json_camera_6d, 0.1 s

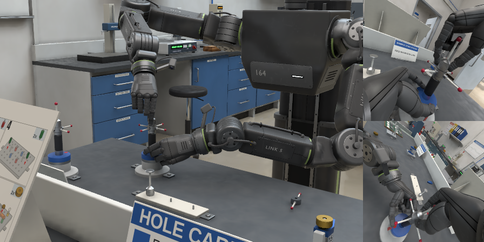R -78 -2 1171, -1 97 23, 11 23 -97, 6, tips 12 26 104, 13 51 105, 5 38 58, -9 34 52, -18 34 47. L -69 74 1189, -64 24 73, 72 -14 68, 23, tips 13 -14 104, 13 -64 106, 5 -37 62, -8 -34 56, -18 -33 50. Base. Camera 416, 1 -97 -24
{"right": {"position": [-0.078, -0.002, 1.171], "rotation": [0.994, -0.018, 0.108, 0.109, 0.230, -0.967], "gripper": 0.006, "thumb": [0.012, 0.026, 0.104], "index": [0.013, 0.051, 0.105], "middle": [0.005, 0.038, 0.058], "ring": [-0.009, 0.034, 0.052], "little": [-0.018, 0.034, 0.047]}, "left": {"position": [-0.069, 0.074, 1.189], "rotation": [-0.262, -0.961, 0.082, 0.720, -0.138, 0.680], "gripper": 0.023, "thumb": [0.013, -0.014, 0.104], "index": [0.013, -0.064, 0.106], "middle": [0.005, -0.037, 0.062], "ring": [-0.008, -0.034, 0.056], "little": [-0.018, -0.033, 0.050]}, "base": [0.000, 0.000, 0.000]}

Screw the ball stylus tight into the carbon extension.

{"right": {"position": [-0.078, -0.002, 1.171], "rotation": [0.994, -0.020, 0.107, 0.109, 0.231, -0.967], "gripper": 0.012, "thumb": [0.011, 0.022, 0.104], "index": [0.015, 0.056, 0.105], "middle": [0.005, 0.038, 0.058], "ring": [-0.009, 0.034, 0.052], "little": [-0.018, 0.034, 0.046]}, "left": {"position": [-0.070, 0.084, 1.192], "rotation": [-0.290, -0.954, 0.076, 0.720, -0.165, 0.674], "gripper": 0.029, "thumb": [0.012, -0.014, 0.104], "index": [0.005, -0.074, 0.104], "middle": [0.005, -0.037, 0.063], "ring": [-0.008, -0.033, 0.056], "little": [-0.018, -0.033, 0.050]}, "base": [0.000, 0.000, 0.000]}
